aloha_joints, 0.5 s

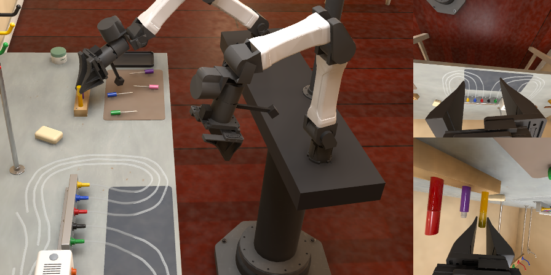R joints 13 52 81 -21 76 -6, 689 -118 85, 82 43 -37, -47 88 -1, 20. L joints -11 2 101 61 88 -6, 361 360 198, 28 2 -96, -8 100 0, 75. Camera 713 1489 1163, -21 -76 -62, -97 22 5
[-0.199, 0.036, 1.765, 1.062, 1.538, -0.110, 1.00, 0.227, 0.909, 1.414, -0.364, 1.330, -0.109, 0.27]

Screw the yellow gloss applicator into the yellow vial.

[-0.199, 0.036, 1.765, 1.062, 1.538, -0.110, 1.00, 0.228, 0.910, 1.414, -0.359, 1.331, -0.103, 0.16]
